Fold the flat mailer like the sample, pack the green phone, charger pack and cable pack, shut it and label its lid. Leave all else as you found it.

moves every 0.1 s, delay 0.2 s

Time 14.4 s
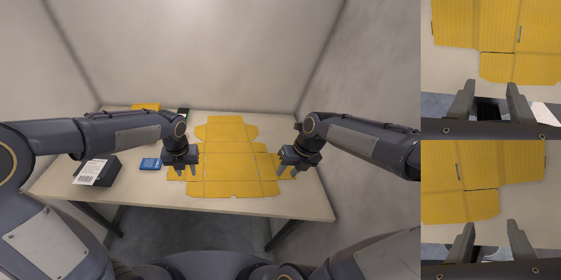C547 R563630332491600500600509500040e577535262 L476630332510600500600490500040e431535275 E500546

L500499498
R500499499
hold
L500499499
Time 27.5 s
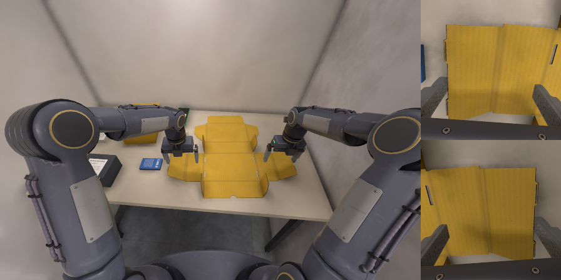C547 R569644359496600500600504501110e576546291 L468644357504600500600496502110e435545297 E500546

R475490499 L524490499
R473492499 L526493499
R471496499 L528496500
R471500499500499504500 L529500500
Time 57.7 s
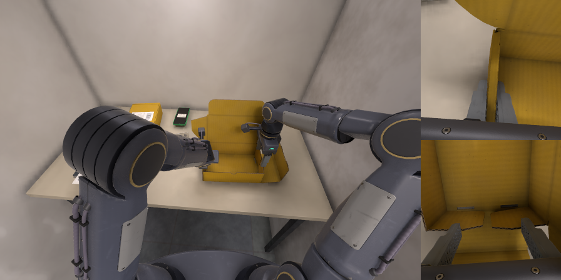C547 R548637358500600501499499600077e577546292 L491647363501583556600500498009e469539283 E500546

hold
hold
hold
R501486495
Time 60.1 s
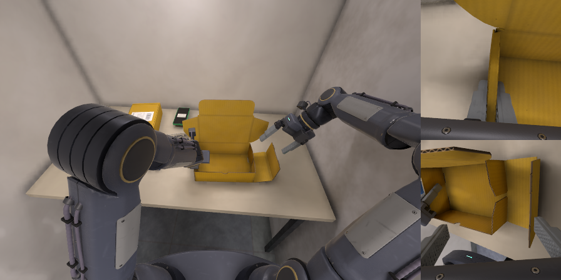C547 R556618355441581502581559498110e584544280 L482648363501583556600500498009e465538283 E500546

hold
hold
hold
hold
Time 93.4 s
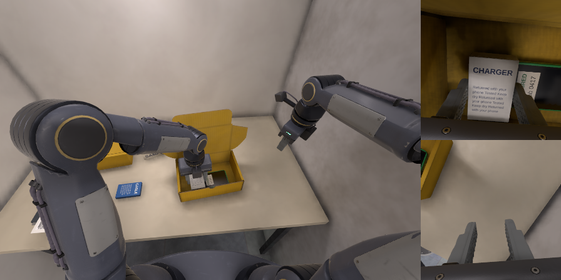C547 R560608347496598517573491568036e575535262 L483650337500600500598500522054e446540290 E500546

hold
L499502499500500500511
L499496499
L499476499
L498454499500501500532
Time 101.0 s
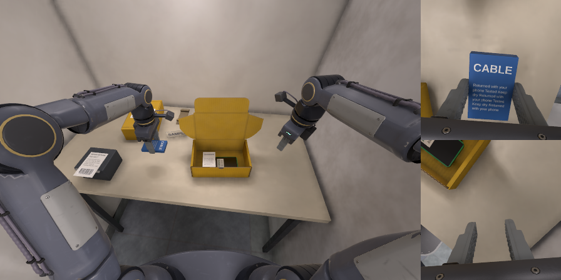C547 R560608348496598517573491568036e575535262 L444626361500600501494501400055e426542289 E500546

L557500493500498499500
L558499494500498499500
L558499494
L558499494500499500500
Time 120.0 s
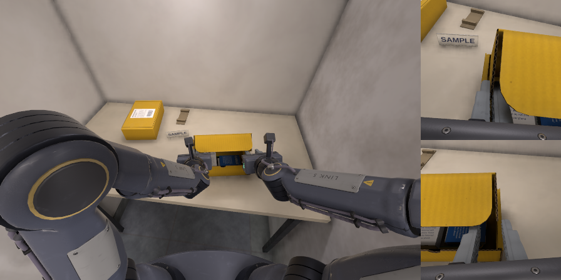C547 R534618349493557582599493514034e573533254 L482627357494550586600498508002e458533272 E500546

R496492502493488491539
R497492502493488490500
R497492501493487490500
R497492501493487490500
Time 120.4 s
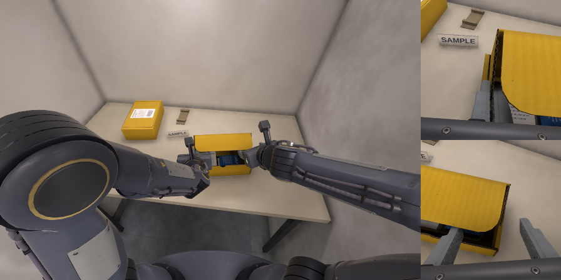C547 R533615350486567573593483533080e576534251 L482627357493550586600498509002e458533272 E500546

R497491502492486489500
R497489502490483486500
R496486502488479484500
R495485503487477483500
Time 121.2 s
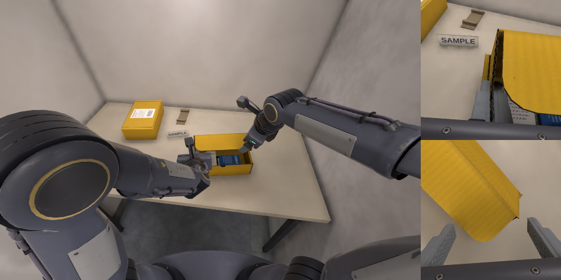C547 R530605353488590541551470581092e567532259 L482627357493550586600498509002e458533272 E500546

R481500509481479491500
R473508512479480494500
R468516513478482497494
R476520508482488498500
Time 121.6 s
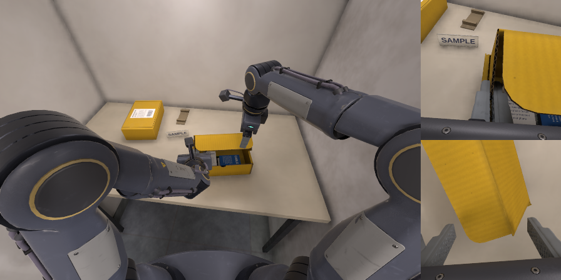C547 R525603356497599515515485598092e555533275 L482627357493550586600498509002e458533272 E500546

R487521504486493499485
R495521500485497500500
R499518499484499499500
R500511499490500499500
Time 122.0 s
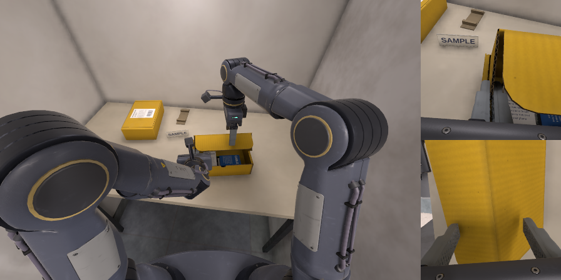C547 R515611360501599486495514599077e542543295 L482627356494550586600498509002e458533272 E500546

hold
hold
L500499500500500500511
hold
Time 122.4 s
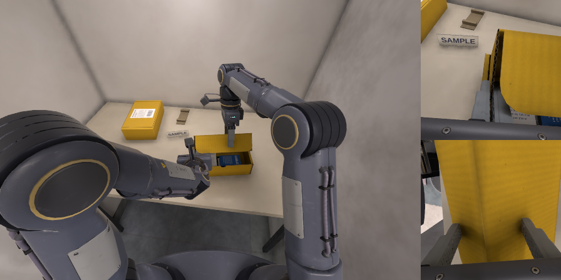C547 R514616360502596472494528596077e539549303 L482628356494550586600498509002e458533272 E500546

hold
hold
L501498497
R500502497 L501492486e494496486
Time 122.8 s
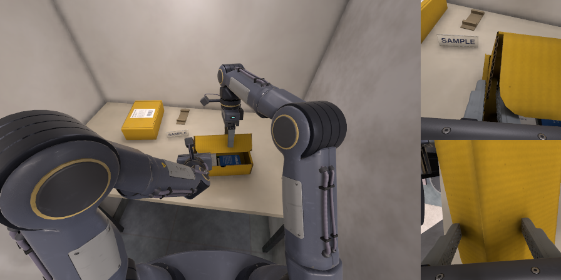C547 R514616360502596472494528596077e539549303 L482627357493550586600498509013e458533272 E500546

R500502497502500500500 L501485474e486493476
R500503497503500500497 L502481469
R500504497505501500486 L498481470
R500509497511501501500 L480487479
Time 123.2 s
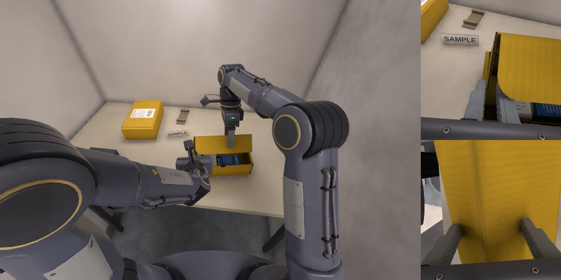C547 R514616360502596473494527596078e539548303 L483623349494550586600498508013e455531266 E500546

R500512498517500501475 L462492488499500499511
R500513497520500501500 L458496494494500499500
R500511496520500501500 L464498498488500500500
R501511497520501501500 L470499500484501500500
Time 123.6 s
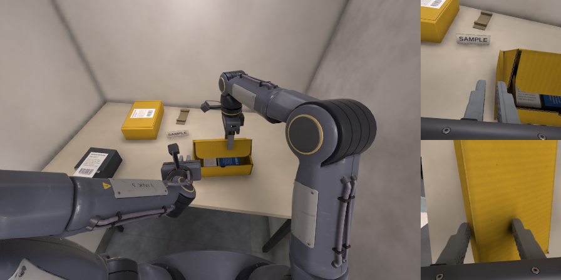C547 R514620359501599490494510599052e542543296 L472619341494552585600498508013e439530258 E500546

R501512498519501501494 L472499501483501500500
R501513498519500501500 L472498502482501500500
R501514497519500501500 L472498501482501500500
R501514497519500501500 L473498501482502500500
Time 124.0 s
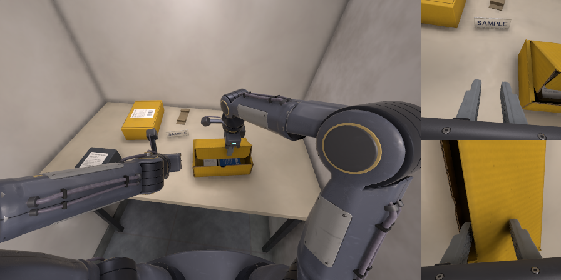C547 R514625358499598520495480598047e547536284 L458618342495571571600499508024e421533251 E500546

R501513496517500501515 L475498500483502500500
R500510495507500500500 L486499500490501500500
R500506494495500500500 L496499499
R501503493486500499500
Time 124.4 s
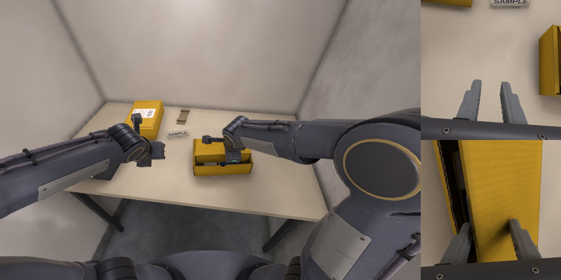C547 R515631357498590544495455589048e547533275 L447617343497586551600499506024e418534249 E500546

R501501493482500499519
R501502491480500499500 L501500499
R500502491481500500504
R500504491482500500500
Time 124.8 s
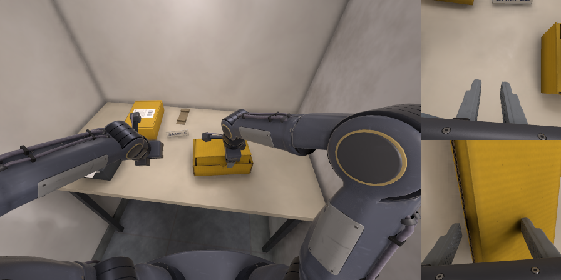C547 R515632354499597526495474596078e548534279 L447617343497586550600500506024e418534249 E500546

R500507492485500499500
R500510493490500499500
R500511495495500500500
R500507497
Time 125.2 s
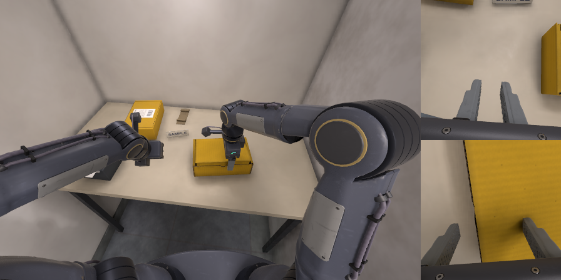C547 R515634351500600503494497600081e547538287 L447618343497586550600500506024e418534248 E500546

R501501498
R500491498e498499498
R500482499e499497495
R500477500499500500500
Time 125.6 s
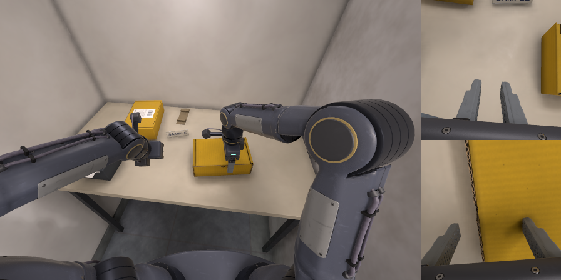C547 R515636350500600501495499600080e546539289 L447618343497586550600500506024e418534248 E500546

R500478500
R500487499
hold
hold
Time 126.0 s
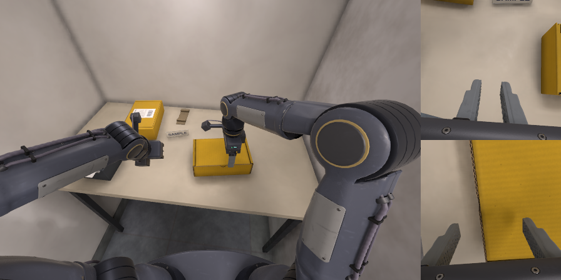C547 R515628351500600500495500600080e547538287 L447618343497586550600500506024e418534249 E500546

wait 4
R501500499
hold
hold
R501499499
R503498502500500500476 L497499498499502501518
R516496514501500500500 L482500494499511507500
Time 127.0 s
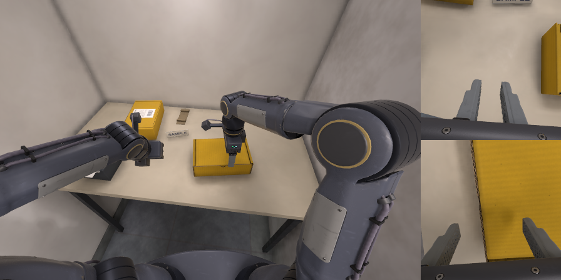C547 R515628351500600500495500600080e547537286 L447618343497586550600500506024e418534249 E500546

R530494527 L465502489498520513500
R536492533501500500500 L457502486498523516500e474513480
R537492534 L456502486498524517500e473516479
R537492533501500500500 L457502487498524517500e475517479
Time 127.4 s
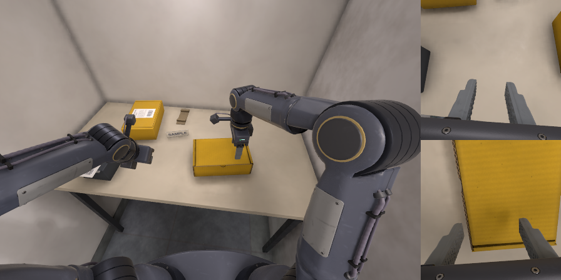C547 R524626359500600500495500600064e549539289 L436618340496587549598513486042e413536245 E500546

R536493532502500500500 L455502487498524517500
R521495518 L457501487498524516500
R508498505 L455501487498525517500
L457501488503524516500e473531471
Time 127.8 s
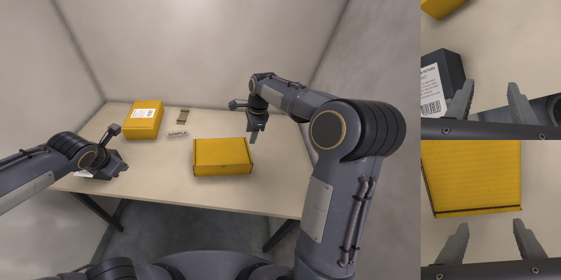C547 R539623373500600502495498600056e552544296 L417619334492587549580535451042e402544235 E500546

R500499499 L458500490509523513500
L458499490511524512500
L459499490511524513500
L459499490511524513500
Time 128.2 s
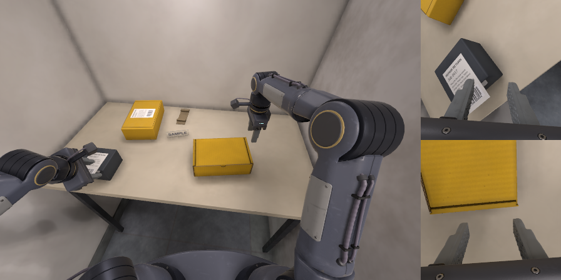C547 R539622374500600502494498600056e553544297 L398620329493581558549554431042e390559221 E500546

L459499489511524513500e479572473
L460500489511524513500e484571481
L463500490511523512500e489563490
L478500493507514507500e495537496
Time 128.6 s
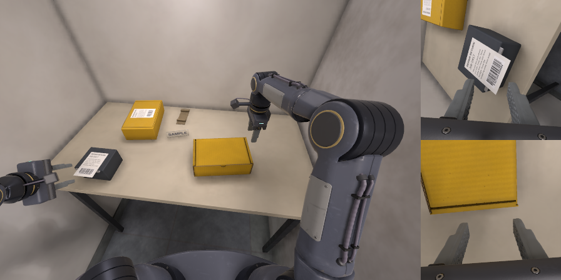C547 R539622374500600502494498600056e553544298 L379620325503570572511571430042e380587206 E500546

Le498512501
L501498499
L502498499500500501500
L501499499
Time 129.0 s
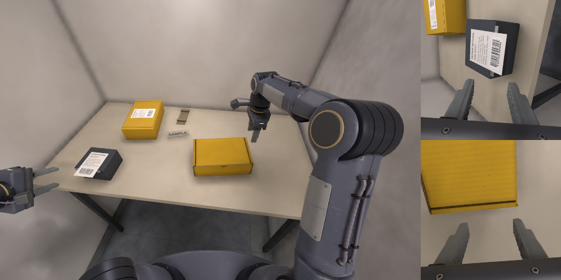C547 R539623374500600502494498600056e553544298 L371620323510564576493577436042e377605204 E500546

L502500501
L510509509
L518518518
L519520521
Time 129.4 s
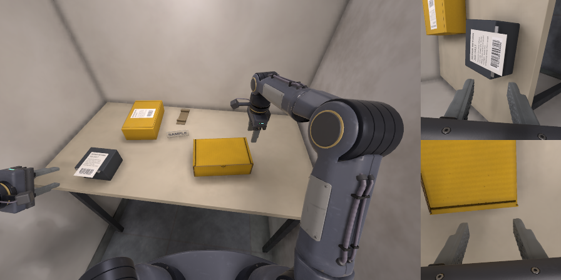C547 R539623374500600502495498600056e553544298 L372621324510564576492577436042e376605204 E500546

L515519520
L510517519
L505513516
L502508509
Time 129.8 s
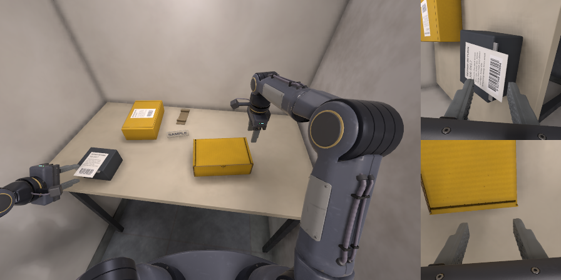C547 R539623374500600502494498600056e553544298 L379630333510564576492577436042e373604210 E500546

L501503503500499500460
L501498500500499500460
L501496499500500500460
L501497499
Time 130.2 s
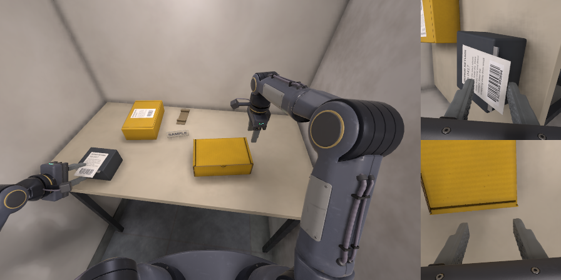C547 R539623374500600502494498600056e553544297 L379634337509564576493577436042e371603214 E500546

hold
L501498502501500500470
hold
hold
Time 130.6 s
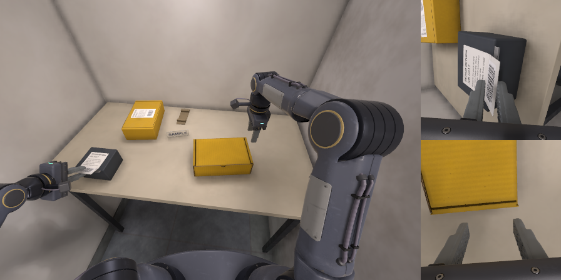C547 R539622374500600502494498600056e553544298 L379633337510565576493576436007e371603214 E500546

hold
hold
hold
L501489501
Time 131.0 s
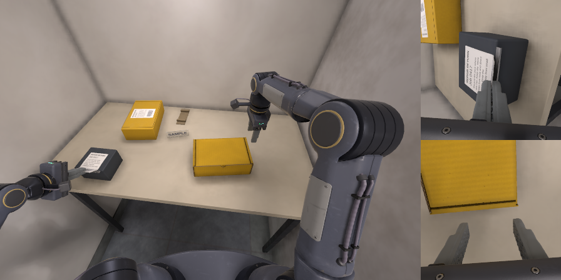C547 R539623374500600502495498600056e553544298 L379633337510564576493577436000e371603214 E500546

L501478503
L501472504
L502471504e499489508
L502465504e499488508
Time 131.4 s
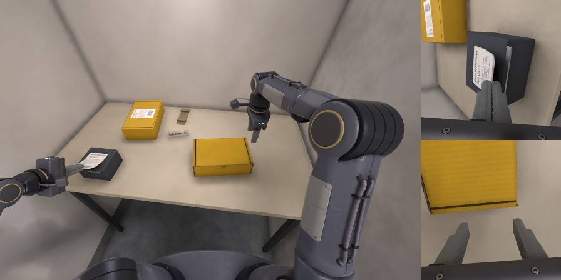C547 R539622374500600502494498600056e553544298 L379627338510564576493577436000e371600216 E500546

L503460503
L509462503
R501500499 L519469504500499501500
L537481506501498501500
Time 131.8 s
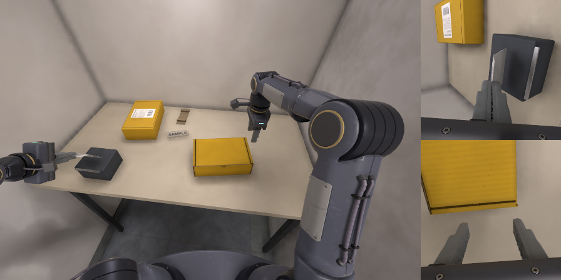C547 R539622374500600502494498600056e553544297 L380611340510564576493577436000e371594219 E500546

L552492507501498500500e509470509
L559497507500498500500e511465513
L561498507500498500500e516459517
L562499507500498500500e521455521
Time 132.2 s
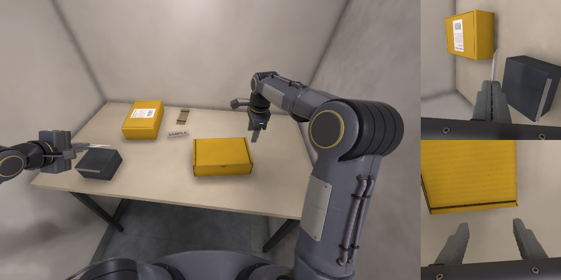C547 R539622374500600502495498600056e553544298 L397604343507564576494577436000e374581223 E500546

L560499506500498499500e526454524
L560498507501498499500e533452527
L560499507501498500500e540453529
L559501507500497500500e548455529
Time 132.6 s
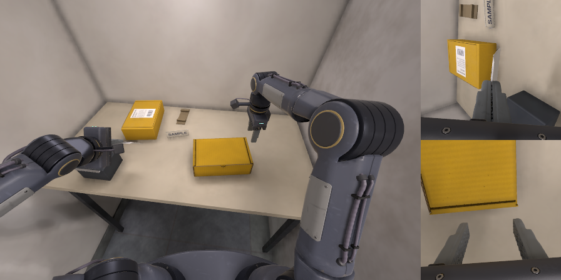C547 R539623374500600502495498600056e553544297 L424604347505564576496577436000e383561232 E500546

L560501508500497499500
L560502509500498499500
L559503509500498500500
L560504510500498500500
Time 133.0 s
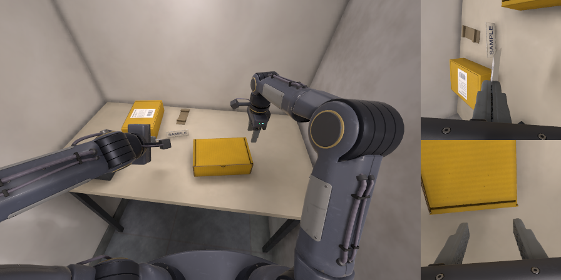C547 R539623374500600502495498600056e552544297 L450605351501564577499577436000e405541244 E500546

L559504510500498499500
L559505510500498499500
L558505510500498500500e565500513
L558504510501498500500
